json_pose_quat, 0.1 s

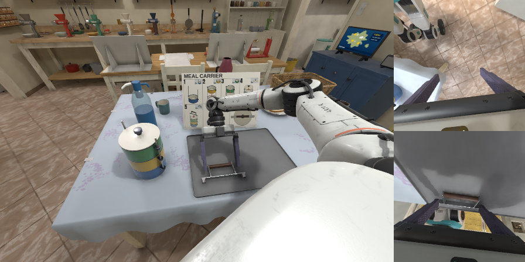R 348 -339 807, -62 34 -70, -49 -87 0, 126. L 400 400 1009, 0 0 -100, 0 100 0, 128. Base. Head -37 42. Camera 137 -51 1308, 59 -45 -67, -60 -80 0
{"right": {"position": [0.348, -0.339, 0.807], "rotation": [0.096, -0.893, 0.233, 0.372], "gripper": 0.126}, "left": {"position": [0.400, 0.400, 1.009], "rotation": [0.000, -0.001, 1.000, 0.000], "gripper": 0.128}, "base": [0.000, 0.000, 0.000], "head": [-0.647, 0.733]}

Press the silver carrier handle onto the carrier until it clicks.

{"right": {"position": [0.348, -0.339, 0.794], "rotation": [0.095, -0.894, 0.233, 0.371]}, "left": {"position": [0.400, 0.401, 1.008]}, "head": [-0.646, 0.733]}
